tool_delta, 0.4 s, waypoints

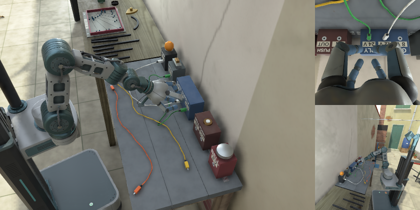R 82 862 884, 74 64 20, 25 -54 80, 42, tips 0 -31 157, 30 0 157, 0 31 157, -31 0 157. Camera 990, 0 71 70, 100 0 0

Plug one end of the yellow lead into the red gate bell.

R472467493513485516480t500504499i493500498m500492499r507500498
